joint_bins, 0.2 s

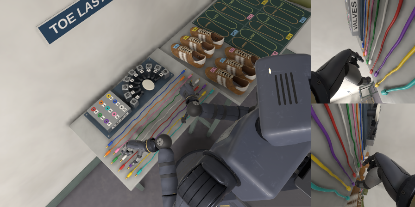R joints 0 11 -42 110 -52 -93 12, 423 -197 45, 7 -79 -61, 100 8 0, 38, tips 15 10 125, 15 81 125, 6 43 74, -10 40 66, -21 39 60. L joints -9 20 -30 118 -48 -92 15, 383 304 44, -7 79 -61, -100 -8 0, 37, tips 15 -10 125, 15 -81 125, 6 -43 74, -10 -40 66, -21 -39 60. Torso joints 775. Base. Camera 110 329 1056, 35 -29 -89, -69 -73 -3

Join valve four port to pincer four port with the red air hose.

128 128 128 126 128 129 129 63 128 133 128 128 121 128 128 128 128 128 128 128 128 128 128 128 128 128 127 128 129 129 61 128 123 128 128 135 128 128 128 128 128 128 128 128 128 128 128 128 128 128
